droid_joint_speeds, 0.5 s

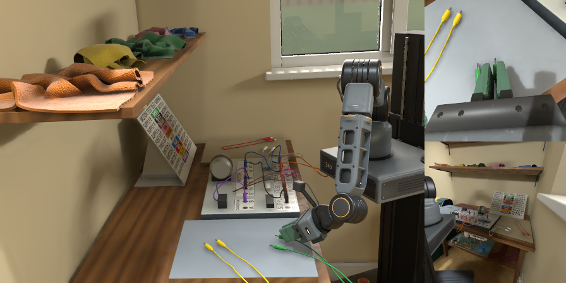R joints -46 58 95 113 -64 149, 485 216 53, 52 -66 -54, -78 -62 1, 9. Torso joints 498. Base. Camera 1025 1191 676, -32 -90 -31, -93 35 -6

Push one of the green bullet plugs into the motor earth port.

[0.26, -0.59, 0.65, -0.55, 0.64, 0.00, 1.00, 0.000, 0.000, 0.000, 0.000]
